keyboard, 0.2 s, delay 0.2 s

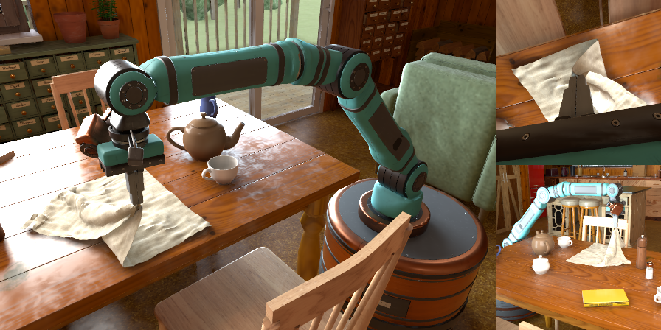R -222 420 608, -5 100 -3, -82 -6 -57, 0. Camera 1331, 0 49 87, 100 0 0

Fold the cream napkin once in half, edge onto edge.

> d17 f10 w13 e7 l1
